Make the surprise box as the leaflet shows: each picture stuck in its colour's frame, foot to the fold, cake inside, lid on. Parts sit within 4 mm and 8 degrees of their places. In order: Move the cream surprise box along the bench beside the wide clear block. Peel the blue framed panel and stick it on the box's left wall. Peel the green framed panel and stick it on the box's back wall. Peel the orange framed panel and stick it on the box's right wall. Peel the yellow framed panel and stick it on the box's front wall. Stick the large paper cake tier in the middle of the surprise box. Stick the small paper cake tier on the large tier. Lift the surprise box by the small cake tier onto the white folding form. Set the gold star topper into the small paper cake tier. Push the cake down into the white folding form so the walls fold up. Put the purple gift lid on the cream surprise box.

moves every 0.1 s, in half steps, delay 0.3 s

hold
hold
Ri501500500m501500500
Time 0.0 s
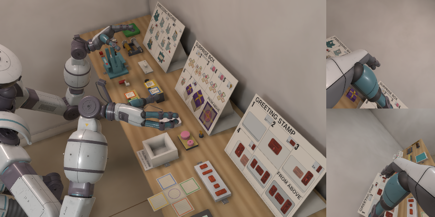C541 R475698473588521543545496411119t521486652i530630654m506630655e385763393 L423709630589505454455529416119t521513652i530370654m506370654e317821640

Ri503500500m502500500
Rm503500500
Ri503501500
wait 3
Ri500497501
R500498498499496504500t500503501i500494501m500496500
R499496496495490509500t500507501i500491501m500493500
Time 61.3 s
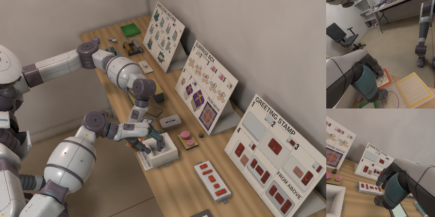C541 R459748474543590498590457496029t520528653i534576655m509577656e363730373 L430790535496600509538493592040t520477653i530416654m506416653e373733635

Li499496501m501495503
R504498499500498500500 L502510502t501495500i504498500m503497501
R505488495498494500500 L502496502t501497500
R508482487496484501500 L500482502t501494499i503501499m502500500
R509482475492470501500 L498470500t501492499i501504499m501502499
R512494464490458501500 L498466502502498500500t501492499
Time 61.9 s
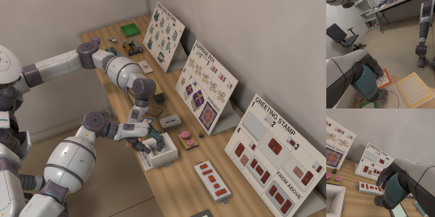C541 R459748474543590499590457496029t520528653i534576655m509577656e363730372 L430790535496600508538494592040t520476653i530415655m507416654e372733635

R515508458490450499500 L499470508500494500500t500501501i501497501m500497501e495480509
R515518462492456497500 L503468526498482500500t500503501e478478533
R511518474496470497500e458518485 L508458547494466501500m500497501e465478555
R505512489498486498500 L511450573490448499500i500499500e442478584
L512450593486434500500e417478607
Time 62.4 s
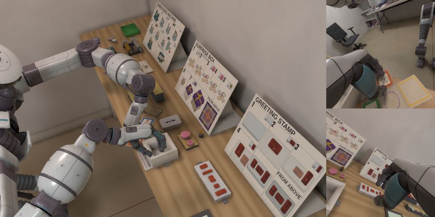C541 R462745468542591503588459524029t520528653i534576655m509577656e352733367 L430784536496599509537493593030t522467652i533417654m509416653e372730636

L511452603486424498500e400476616
L510460608485422496500e390476613
L510470606487420492500e388472601
L510472608487420490500e383466592
L510478606489420489500e387462577
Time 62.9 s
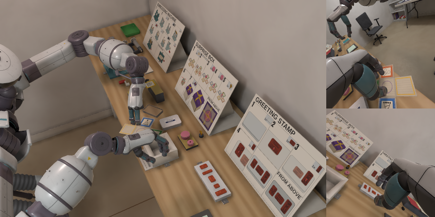C541 R464748465542590506583458537029t520528653i534576655m509577656e346735365 L433773554494600499491501600037t522470653i534413655m509414654e357723657

L508480606491422489500e393454562
L509484600492424487500e405450546
L508486594496426486500
L508492590498428486500e434498533
L510492592500428486500e449526529
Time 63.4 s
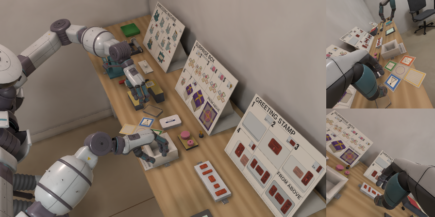C541 R463748465542590506583459536029t520528653i534576655m509577656e346735365 L436766580506599488430513571037t522470653i534413655m509414654e329715678

L511498597500426484500e464532521
L513502597504422483500e483520510
L512506593506424485500e501516504
R500502498 L510514579506434487500e513520494
L510514563507446489500e519510493
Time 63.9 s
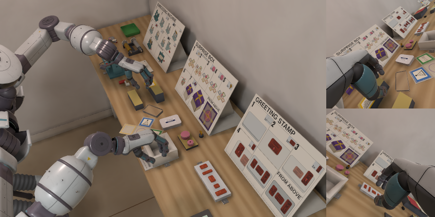C541 R463748465542590506583459536029t520528653i534576655m509577656e346735365 L439764603523597493404524516037t522470653i534413655m509414654e314714686

L507516541505464493500e519508493
L505512522506480497500e517506494
hold
hold
hold
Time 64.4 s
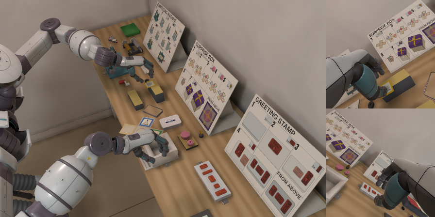C541 R463748465542590506583459536029t520528653i534576655m509577656e346735365 L442766622532594510412534468037t522470653i534413655m509414654e314717686

L498512502
L498524502500498500500
L502534502
L506534503500498500500
L511528505
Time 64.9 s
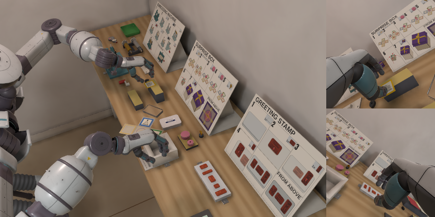C541 R463748464542590506583459536029t520528653i534576655m509577656e346735365 L442767623532594513413535466037t522470653i534413655m509414654e316718686

L511518505
L510510503
L506506503
hold
hold
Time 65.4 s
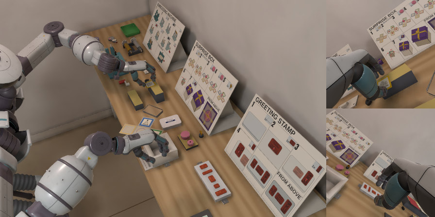C541 R463748465542590506583459536029t520528653i534576655m509577656e346735365 L444774624532594513413534464037t522470653i534413655m509414654e317722686

Lt500499500
L502506502
hold
Lt500498500e500494500
L506504503
L506502503
L507500505
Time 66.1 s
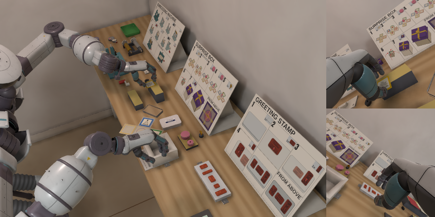C541 R463748464542590506583459536029t520528653i534576655m509577656e346735365 L444774625532594513413534465038t521472653i534413655m509414654e318722685

L506498503t500497500
L504496503
hold
L502502502t500496500
L500508500t500500499
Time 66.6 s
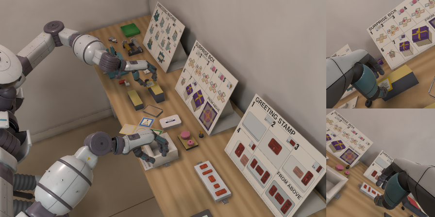C541 R463748464542590506583459536029t520528653i534576655m509577656e346735365 L445774625531594513413534464039t521473654i534413655m509414654e318721685

L500510498t500501500
L500510500
L500508500t500501500
Lt500501500
hold
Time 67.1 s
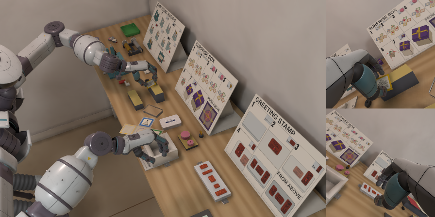C541 R463748465542590506583459536029t520528653i534576655m509577656e346735365 L445775625532594513413534464036t521470653i534413655m509414654e318722685

hold
L500504500
hold
Lt500502500
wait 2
L502504500t500502501m501500500
L502506500
hold
L500506500
hold
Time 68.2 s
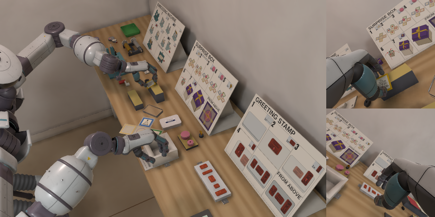C541 R463748464542590506583459536029t520528653i534576655m509577656e346735365 L445776625532594513413535465036t521470653i534413655m509413654e318722685

hold
Lt500497500i500504500m499500500
Lt500495500i500505500
Lt500495500i500505500
Lt500494500i499500500
Lt501498499i500502499
Lt501497499i500502499m500501500
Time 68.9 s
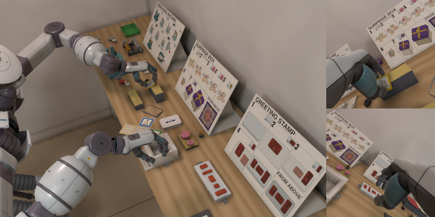C541 R463748464542590506583459536029t520528653i534576655m509577656e346735365 L445776625532594513413535465035t521469654i534416655m509412654e318723685

Lt501497499
hold
hold
hold
L502502502
L502496502
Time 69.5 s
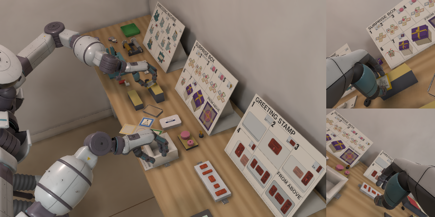C541 R463748464542590506583459536029t520528653i534576655m509577656e346735365 L445776625532594513413534465032t521468653i534419654m509413654e318723685

L502490500500504500500
L499486494500514500500
L492482483498530502500e466486515
L486480472497552504500e450480519
L483480464497568506500e446478519
Re500500500 L483484460497576506500e453472514
L483494462497572504500e470460504
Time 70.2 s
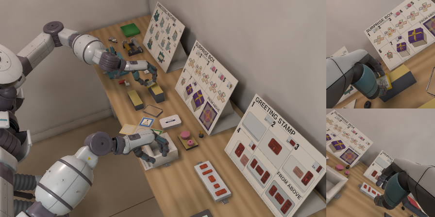C541 R464748465542590506583459536029t520528653i534576655m509577656e346735365 L445774623532594510410534473031t521467653i534418654m509413654e315721686

L490492467496560502500e486454498
L490494473497550504500e496466497
L491498475497546504500e506496497
L493498475497548504500e512528500
L492500471499550504500e522564501
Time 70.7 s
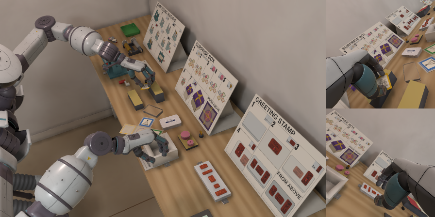C541 R463748465542590506583459536029t520528653i534576655m509577656e346735365 L441770613528596492408530527031t521467653i534418654m509413655e307713689

L490500471499552504500e530576498
L487502465499560506500e543574490
L486500457501570506500
L485500449501580506500
L487500447503582506500e597538453
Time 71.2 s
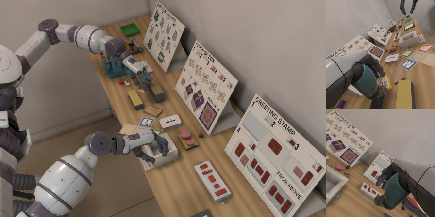C541 R463748465542590506583459536029t520528653i534576655m509577656e347735365 L437770606518596480429527565031t521467653i534418654m509413655e313724688

L487502447503582506500e602522445
L485504447505582505500e608512434
L483506446505582505500e609508425
L485506445507582505500e608502417
L485506445506582503500e602498414
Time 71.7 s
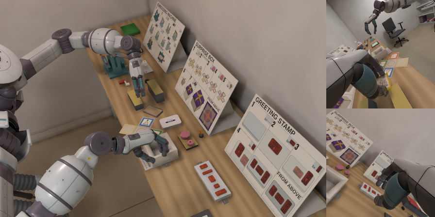C541 R463748465542591506584459536029t520528653i534576655m509577656e347735365 L434770595502597477477523595031t521467653i534418654m509413654e330732680

L485506445506582503500e593494411
L483506446508582501500e589478408
L481508444508582501500e581474407
L481508444508582499500e573480408
L481512444508582499500e565480409
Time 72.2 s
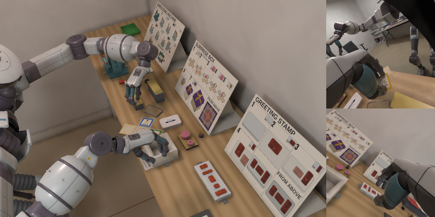C541 R464748465542591506584459536029t520528653i534576655m509577656e347735365 L429772582487598485544519588031t521467653i534418654m509413654e354733660

L481512446508582497500e557454412
L479514446508582497500e547422413
L479518446506580497500e541406410
Re500500500 L479520446503580496500e531400409
L479530450503576496500e521406415
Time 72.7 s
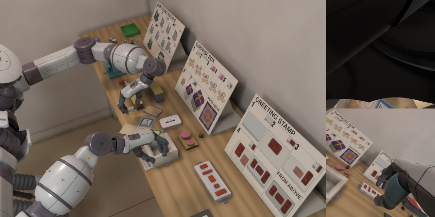C541 R464748465542590506583459536029t520528653i534576655m509577656e346735365 L424774569485599501591514540031t521467653i534418654m509413655e370726639

L480538456503570496500e517432425
L486536468501552496500e514472450
L489528479500532498500
L497514492500516498500
hold
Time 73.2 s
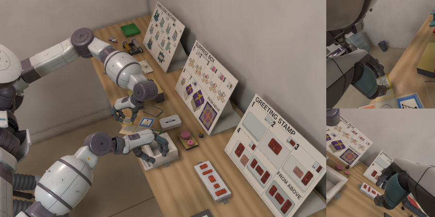C541 R463748464542590506583458536029t520528653i534576655m509577656e346735365 L419781557493599512596510475031t521467653i534418654m509413655e377705618

hold
L500500498
hold
hold
L500506502498494500500
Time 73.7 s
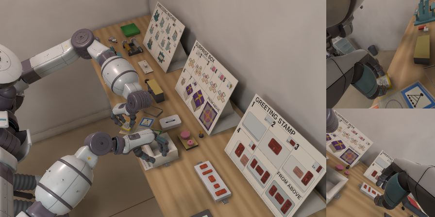C541 R463748465542590506583459536029t520528653i534576655m509577656e347736366 L418785555496599513591509460031t521467653i534418654m509413655e378705615

L500512502498490500500
L501520504498486502500
L500522502496486502500
L498518502
L498510502498496500500e497500506
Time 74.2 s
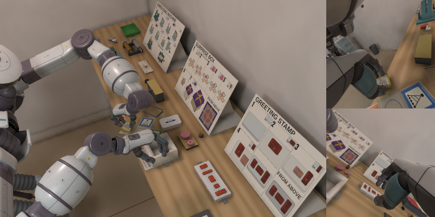C541 R463748464542590506583459536029t520528653i534576655m509577656e346736365 L418786555496599512593508464031t521467653i534418654m509413655e378706616

hold
hold
hold
hold
Lt500503500i500499500m500498500
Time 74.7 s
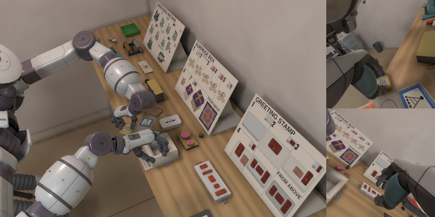C541 R463748465542590506583459536029t520528653i534576655m509577656e346735365 L418790555494599510595509470031t521467653i534418654m509413655e378709617

Lt500504500
hold
Lt500504500
Lt499504500i499498500
Lt499504500m499500500
Lt499504500i500497500m499499500
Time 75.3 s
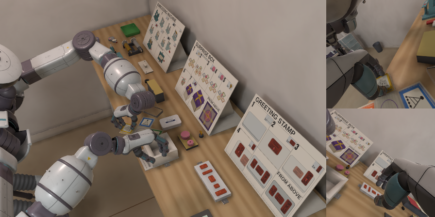C541 R463748465542590506583459536029t520528653i534576655m509577656e346735365 L418790555494599510595509470035t521470653i534418654m509411655e378709617

Li499497501
Li499498500m499499500
Li499499500
Li499500500
Lm499500500
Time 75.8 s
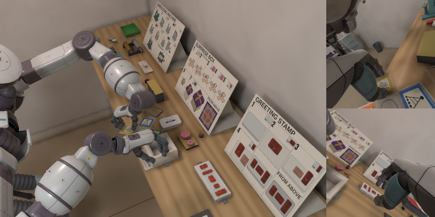C541 R463748465542590506583459536029t520528653i534576655m509577656e346735365 L418790555494599510595509470042t520475653i533414654m508410655e378709617

hold
L502500498t501495500i502502500m502503500
L504502498t501492500i502506500m502507500
L504502498t501489500i502509500m502510500
L504502499t500489500m501511500
L504500499t500490500i500505500m500505500
L504500499t500497500i500504500m500505500
L504500498t500497500m500503500
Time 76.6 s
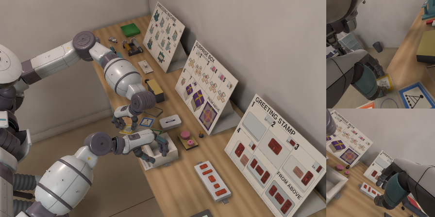C541 R463748464542590506583459536029t520528653i534576655m509577656e346735365 L418790555494599510595509470027t521467653i534420655m509418655e379709616

L506502497t500499499m500503499
Lt500499500m500501500
L504502498t500499500i500501500m500501500
Lt500498500i500502500m500501500
L502500500t500501500i499500500m500501500
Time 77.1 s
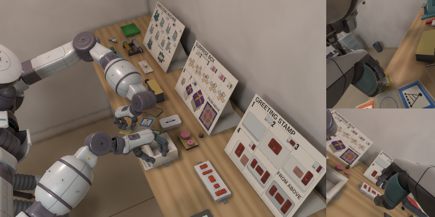C541 R463748465542590506583459536029t520528653i534576655m509577656e346735365 L419790554494599510595509470015t521460653i534425655m509425655e379709616

Lt500499500i500499500
Li500499500
Lt500499500m500499500
hold
L500500500499500496500
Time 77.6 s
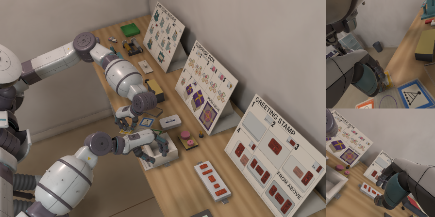C541 R463748465542590506583459536029t520528653i534576655m509577656e346735365 L420790554494599510595509470013t521459653i533426655m509426654e379710615

L494496501496500482500
L490492501490500471500e474466548
L490494503491500475500
L496500501
L500510498
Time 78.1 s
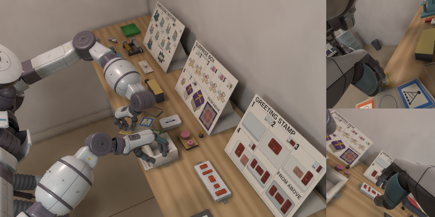C541 R464748464542590506583459536029t520528653i534576655m509577656e346735365 L420790554501600509595501470013t522458653i534425655m509425654e378709617

L502514498
L502516500
L500518502m500499501
L500518502
Lm500497502
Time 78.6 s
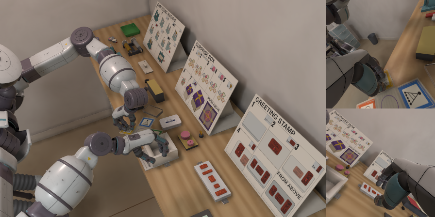C541 R464748464542590506583459536029t520528653i534576655m509577656e346735365 L419791554509599505595493470012t522459653i534426655m509426653e376706622

Li500497501m501496503
Li500496501m501495503
Lm501494503
Lt498513500
hold
Lt499512500
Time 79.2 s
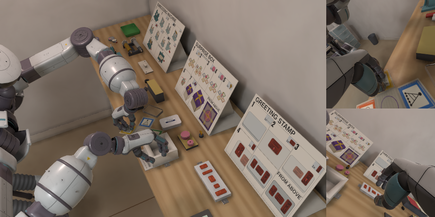C541 R463748464542590506583458536029t520528653i534576655m509577656e346735365 L419791554509599505595493470010t522458653i533427654m509428653e376707622

hold
Lt500502500
hold
hold
hold
hold
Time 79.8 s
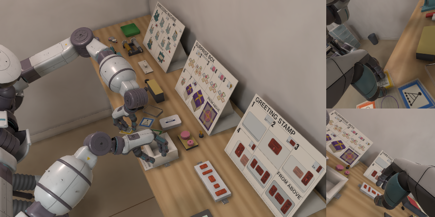C541 R463748464542590506583458536029t520528653i534576655m509577656e346735365 L419791554509599505595493470024t520472653i533427654m509428653e376707622

hold
Rt500499500i500503501m500499500
Rt500491502i499515503m499491493
Rt501479502i496532503m498477471
Rt501466500i491542499m498480452
Rt502472498i490536496m500490451
Rt502482497i493521495m501498471
Rt501490497i496510496m501498488
Ri498505498m501500493
hold
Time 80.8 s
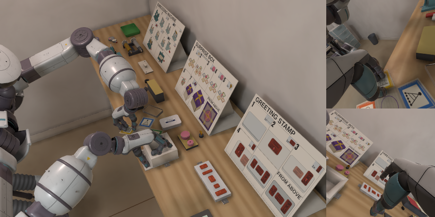C541 R463748464542590506583458536070t521496655i526620656m507554608e346735365 L419791554509599505595493470024t520472653i533427654m509428653e376707622

Rm500501497
hold
hold
hold
hold
hold
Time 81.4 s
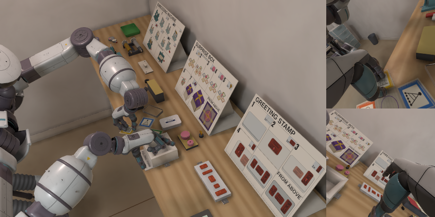C541 R463748464542590506583458536084t522486652i522627654m508554593e346735365 L419791554509599505595493470024t520472653i533427654m509428653e376707622

Rt500507502i500498501 L502502502
Rt500511502i500495501 L502488502
R505496507500500502500t500513501i500492501 L502476502e496480499
R506486517502504504500t500512500i500491500 L500470500
R513482537505512509500t499511500i499490500 L498472502500494500500
R522484560510518515500t499511500i499490500 L499476510500486502500
R533498586515526520500t500511500i500490500 L501472524500470502500
R541512602519532522500t500511500i500489500 L503466536501454504500e480488535
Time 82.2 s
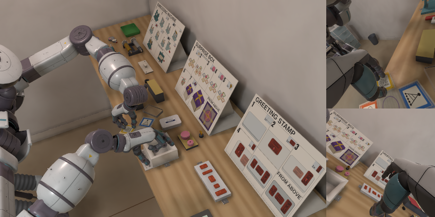C541 R464746467541591507585460534063t522502653i522617655m508554593e349735366 L419786554509599505595493470029t520472653i533424655m510423656e375704622

R542528609521534523500t500510500i500489500 L500462546501438506500e472486548
R542540609521534522500t500503500i500495500 L499462553501428508500e463486559
R540550606523534521500t500502500i500496500 L497466557499422506500e457490570
R538554604525534519500t500498500i500499500 L497468559497420506500e449492577
R537560600524534517500t500505499i501493499m500500499 L498474561497422506500e442496582
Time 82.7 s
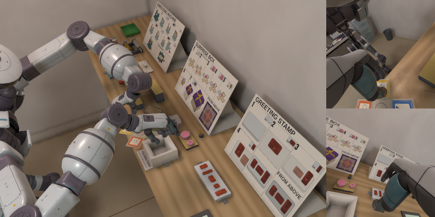C541 R473749489526596514596473507039t521518653i521600655m508554593e374725379 L419778562503600509600496506029t520472653i533424655m510422656e371701629

R535564598524532513500t500500499i500499500m501500500 L497476559495422507500e438504585
R534570592524530511500t500502500i500498500m501500500 L497478559495422505500e431524594
R531574585523528509500i500501500m500500501 L496480561495420505500e420532599
R525570569519522508500 L494480561492420503500e412540600
R517560550515516504500 L494478561492422503500e403526593
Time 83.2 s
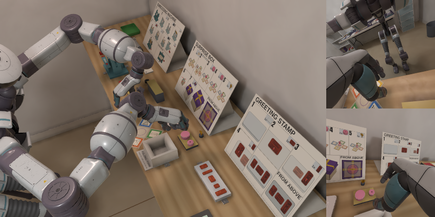C541 R482763515517594528596490475035t521519653i522596654m509554592e397721399 L418770576493600505574502568029t520472653i533424655m510422656e359699648

R510540529510510503500 L494478559492422501500e398512584
R504522514 L494480559492422501500e393498574
R500510502502502500500 L492482560492420499500e384492569
L492480560492422497500e381488562
L492482560494422497500e382498556
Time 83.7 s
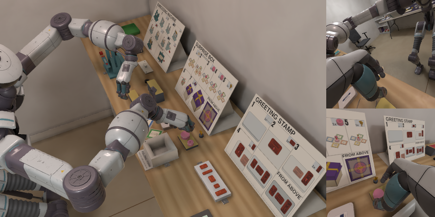C541 R487778530517591538592500460035t521520653i522596654m508554593e408725413 L417765590490599494514508599029t520472653i533424655m510422656e337705671

L492484560494422497500e383506549
L491484558493420495500e382494539
L491482558495422493500e385486531
L491482554497426492500e398482521
L493486551497428494500
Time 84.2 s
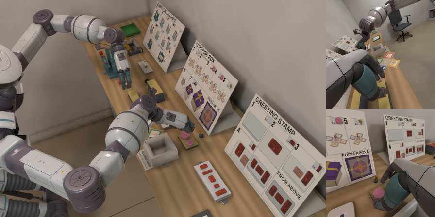C541 R487778530517591539592500460035t521520653i522596654m508554593e408726413 L416761605498599483449514585029t520472653i533424655m510422656e309704686

L494488545499434494500
L495488541499440494500e442474501
L493488537501444494500e454502506
L493488541501440494500e467528510
L493488543503436492500e477542513
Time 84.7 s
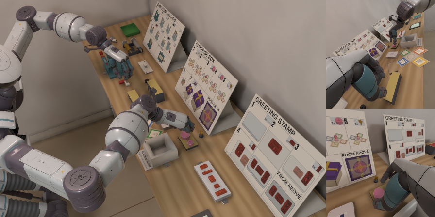C541 R487778530517591539592500460035t521520653i522596654m508554593e408726413 L415757618513598483410519539029t520472653i533424655m510422656e286698690

L496486547503432492500e492548513
L496484549503426492500e509546511
L496484551505422491500
L496484551505420491500
L496484551507420493500
